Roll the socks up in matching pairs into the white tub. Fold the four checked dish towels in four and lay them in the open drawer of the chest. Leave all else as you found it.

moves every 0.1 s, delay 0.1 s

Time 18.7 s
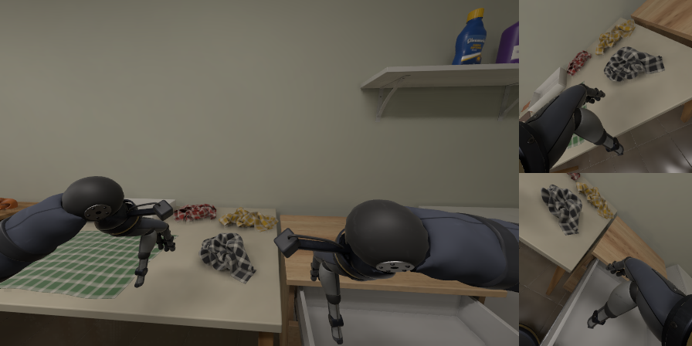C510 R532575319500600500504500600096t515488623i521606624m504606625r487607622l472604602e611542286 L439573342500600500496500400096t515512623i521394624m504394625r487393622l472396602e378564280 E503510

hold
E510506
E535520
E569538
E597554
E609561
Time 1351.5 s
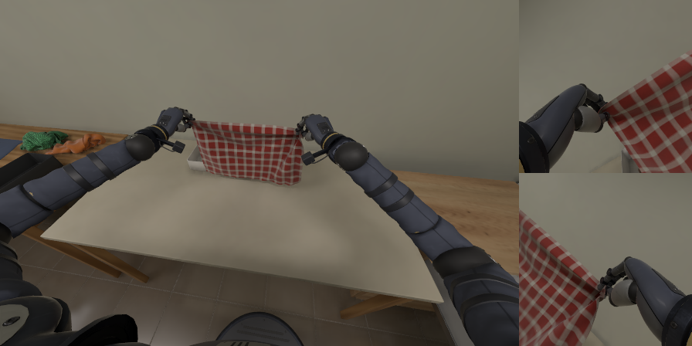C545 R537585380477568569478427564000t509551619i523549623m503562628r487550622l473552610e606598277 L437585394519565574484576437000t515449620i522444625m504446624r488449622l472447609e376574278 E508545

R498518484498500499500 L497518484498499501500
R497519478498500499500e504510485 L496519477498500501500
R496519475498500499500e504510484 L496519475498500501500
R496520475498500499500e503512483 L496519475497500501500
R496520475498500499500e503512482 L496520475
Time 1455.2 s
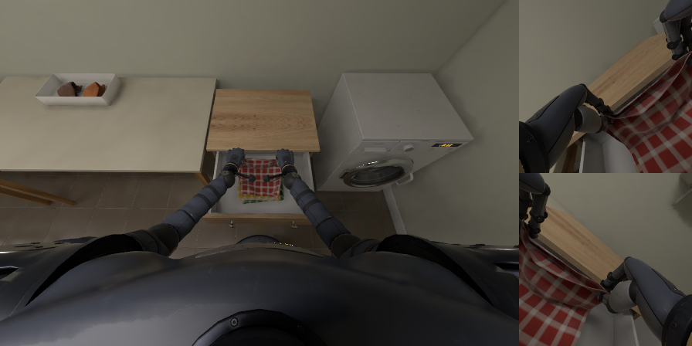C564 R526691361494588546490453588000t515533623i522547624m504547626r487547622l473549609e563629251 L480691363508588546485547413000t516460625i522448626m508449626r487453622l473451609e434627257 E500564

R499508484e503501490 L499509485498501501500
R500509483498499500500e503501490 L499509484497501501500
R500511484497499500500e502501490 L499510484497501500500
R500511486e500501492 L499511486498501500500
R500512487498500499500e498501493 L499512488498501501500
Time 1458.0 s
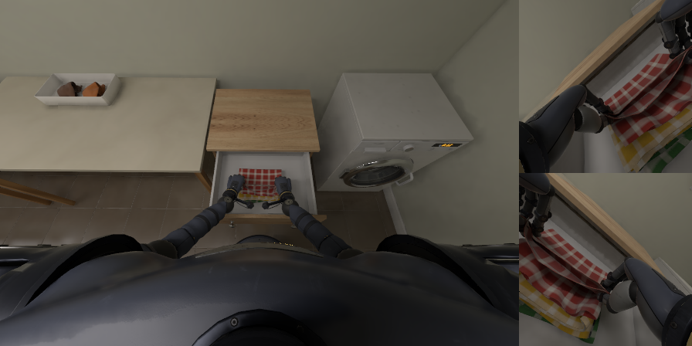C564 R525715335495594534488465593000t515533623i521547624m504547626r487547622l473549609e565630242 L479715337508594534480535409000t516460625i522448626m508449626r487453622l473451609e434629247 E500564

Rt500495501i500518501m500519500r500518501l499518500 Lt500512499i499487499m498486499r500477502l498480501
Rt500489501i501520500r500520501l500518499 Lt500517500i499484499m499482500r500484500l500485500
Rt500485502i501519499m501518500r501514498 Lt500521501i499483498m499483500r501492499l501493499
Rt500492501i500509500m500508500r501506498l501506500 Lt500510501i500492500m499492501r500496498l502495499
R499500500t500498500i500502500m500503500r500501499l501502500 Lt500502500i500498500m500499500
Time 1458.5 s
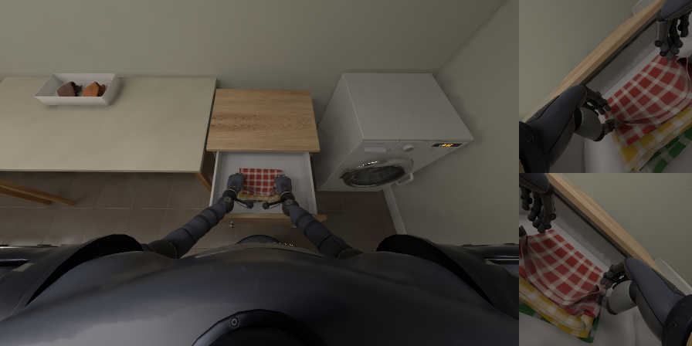C564 R525715335496594534488466593030t515525624i521570625m504569625r487570622l472570609e565630242 L478715337508594534480535409031t515476624i521430625m504430625r488433622l472432610e434629247 E500564

hold
Li500501500r500499500
Rr500499500 Li500501500l500499500
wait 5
R500500496 L500500496
R500500492r500501500l500501500 L500500492t500501500i500499500m500499500l500499500
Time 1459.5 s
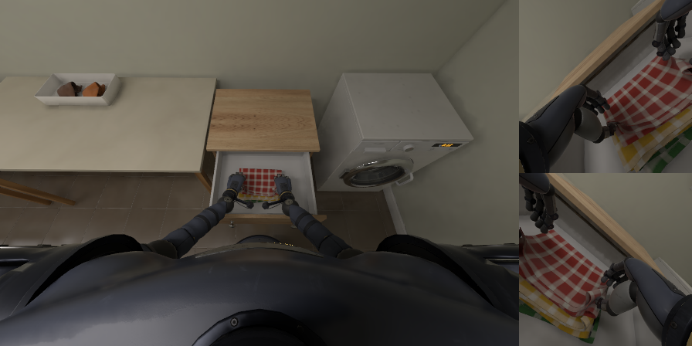C564 R525715335495594534488465593031t515524624i521570625m504570625r487570621l473572609e565630242 L479715337508594534480535409030t515476624i521431625m504431625r487430621l473428609e434629247 E500564

R500499489 L500500489
R499498489t500499500i500501500m500501500 L501499489r500499500
R499499489 L500499489
R500499489r500501500l500501500 L500499489t500501500i500499500m500499500l500499500
R500498489t500499500 L500498490r500499500
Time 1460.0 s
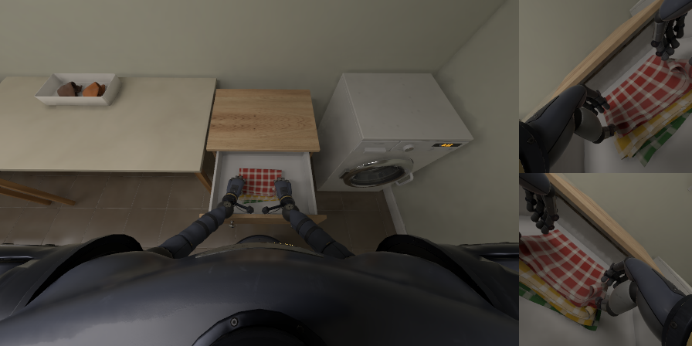C564 R525714329495594534488465593032t515523624i521571625m504570625r487571622l473573609e566630236 L479714331508594534480535409032t515477624i521430625m504430625r487429621l473427609e432629241 E500564

R500498490m500501500 L500497490
R500497493 L499497492
R500496494 L499497494
R500494497 L500495496
R500493498e507499497 L501492498
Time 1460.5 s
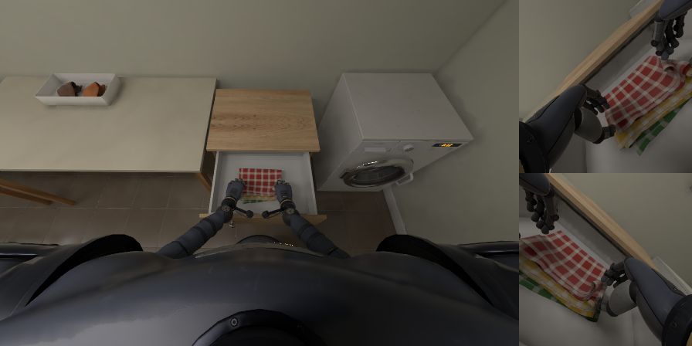C564 R525713325495594534488466593033t515523624i521571625m504571625r487572622l473573609e567630232 L478713327508594534480535409033t515477624i521429625m504429625r487428621l473427609e431629238 E500564

R500491498e511498499 L500490499
R500489498e510498498 L500490499
R500490499 L500490499
R499490499 L500490499
R500490500 L500490500
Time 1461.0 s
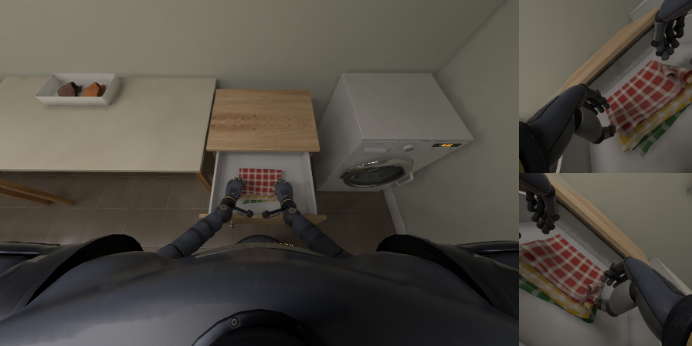C564 R525707324495594534488466593033t515523624i521571625m504571625r487572622l473573609e572629230 L479707326508594534480535409033t515477624i521429625m504429625r487428621l473427609e427628234 E500564

R500492500 L500491500
R500495500
hold
hold
hold
R506493504498498499500 L494492503497500501500
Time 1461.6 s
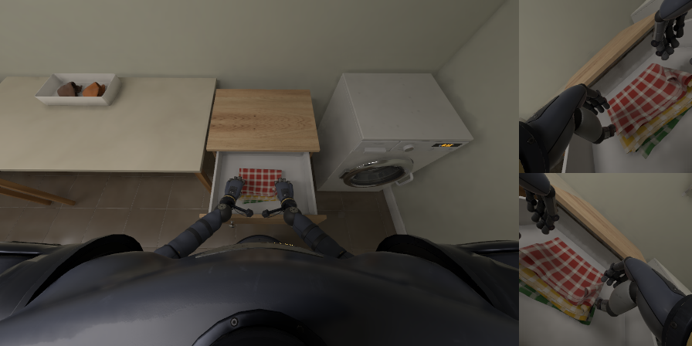C564 R525705324495594534488466593033t515523624i521571625m504571625r487572622l473573609e573629229 L479705326508594534480535409033t515477624i521429625m504429625r487428621l473427609e426628234 E500564

R513485508495496499500 L488483505495500501500
R517479511494495499500 L484478507494501501500
R517477511494495499500t500499500i500501500m500501500r500501500l500501500 L484477507494501502500t500501500i500499500m500499500r500499500l500499500
R519473510497497500500 L482472507497500501500
R520469509501499501500t500498500i500502500m500501500r500502500l500502500 L480468506501500500500t500502500i500498500m500499500r500499500l500498500e469485506
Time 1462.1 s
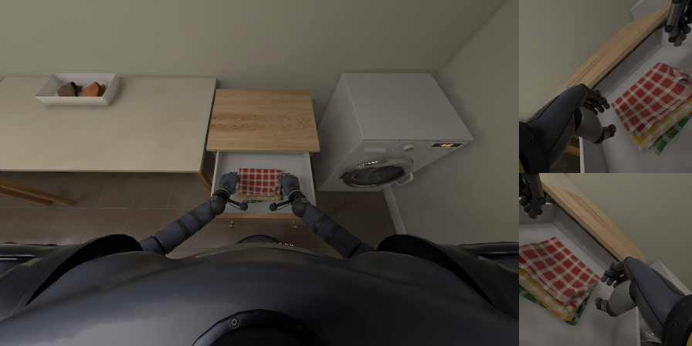C564 R531697328495596527482473595034t515523624i521571625m504572625r487572622l473573609e587625236 L472696329506596527479527406034t515477624i521429625m504429625r487428621l473426609e413624240 E500564

R521465508503500501500r500501500 L479464507503500499500i500499500m500499500r500499500
R521462509504500501500t500498500m500501500r500501500e530484504 L479463508504500499500t500502500i500499500m500499500r500499500
R520462509504500500500i500501500e529483504 L480463509504500499500m500499500r500499500l500499500
R518464508504500500500i500501500m500501500r500501500l499501500e525484502 L482464508504500499500i500499500m500499500r500499500l500499500
R516467506503500501500m500501500 L485467508503500499500m500499500
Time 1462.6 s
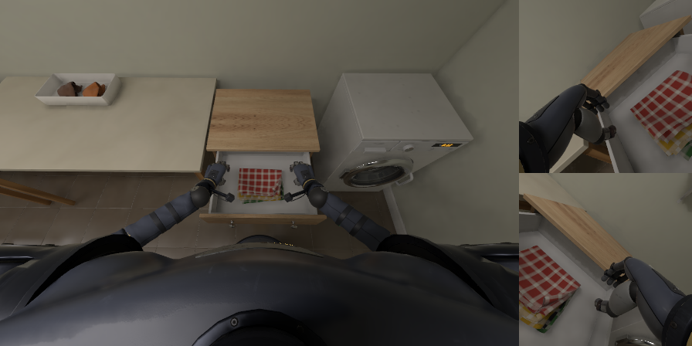C564 R543676333494595532481468593038t515520624i521573625m504573625r487574622l473575609e606615239 L460675333507595532479532408038t515480624i521427625m504427625r487427622l473424609e395613242 E500564

R513470504503500501500t500499500i500501500m500501500r500501500l500501500 L487471506503500499500t500501500i500499500m500499500r500499500l500499500
R510474503503500500500l500501500 L489473506
R508478502502500500500 L492478504502500500500
R505487501 L496487503
hold
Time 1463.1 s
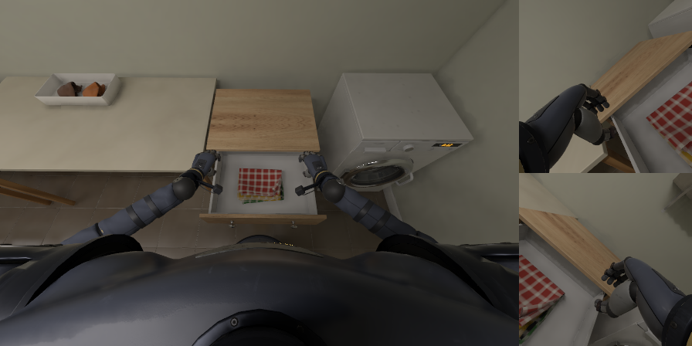C564 R549662335493593536481463591040t515520624i521574625m504574625r487575622l473577609e612610239 L455662336508593536479537409040t515480624i521426625m504426625r487426622l473423609e389607243 E500564

R500500500
hold
R499501500500499500500t500501500m500499500r500499500l500499500
R495505500499496499500t501505500i500497500m500498500
R490510499497494498500t500503500m500497500r500497500l500497500
R487513499495492498500t501506499i500497499m500498499 L500500500
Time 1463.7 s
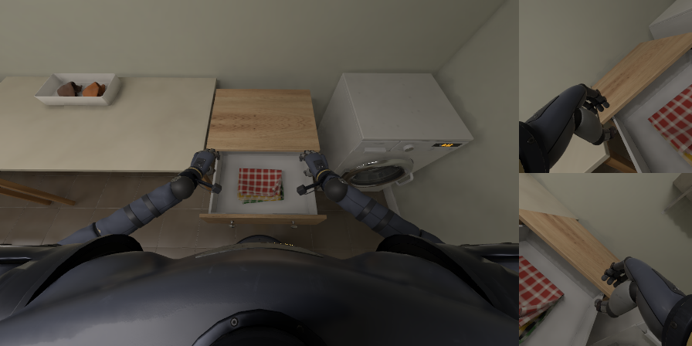C564 R548662335493593535479464591038t515521624i521574625m504573625r487574622l473576609e613609240 L455661337508593536479537409040t515480624i521426625m504426625r487425622l473423609e388607243 E500564

R485514499495491498500t501515497i499492499m500495499r500496500l500496500
R485516499495490498500t500503500i500498500m500499500
R483517499494489498500t501511497i500494499m500496499r500495500l500495500
R482518499494489497500t499494502i500501501m500500501r500497500
R481519499493488497500t500506499i500496500m500498500r500495500l500495500
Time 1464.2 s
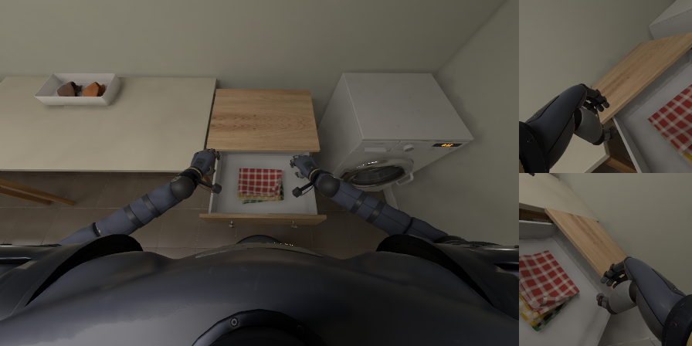C564 R540670334491596525462474589023t516531623i521567625m504569625r487569622l473571609e612609250 L455661336508593536479537409040t515480624i521426625m504426625r487425622l473423609e388607243 E500564

R479521499493486497500t499495502i500500501m500498501
R479523500492486496500t500501501i500496500m500495500r500495500l500495500
R479525499492485496500t500500501i500496500r500496500l500496500
R478525499492484496500t500503500m500495500r500496500l500496500
R477525499492485494500t500502500m500498500e479492542
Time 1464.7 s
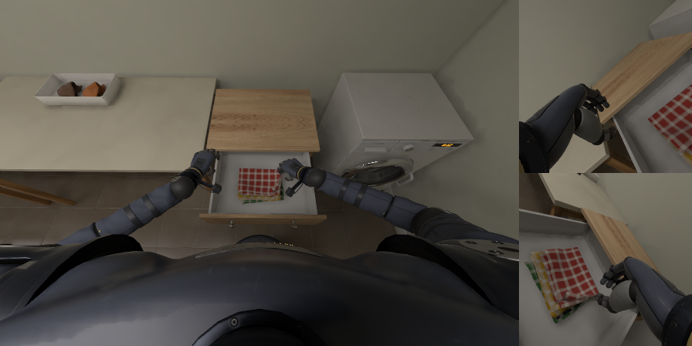C564 R528684333495600508437490577017t515532624i521562625m504564625r487562622l473564609e606607271 L455661336508593536479537409040t515480624i521426625m504426625r487425622l473423609e388607243 E500564

R476525500493485492500t501509497i500496499m500497499r500498500l500498500
R475526500493485491500t500502500i500498500m500497500
R475526499494485490500t500506498i500497499m500498499r500499500l500499500
R478524499494486491500t501515494i500492497m500496498
R481524499494487492500t500499500i500500501m500499500r500499500l500499500
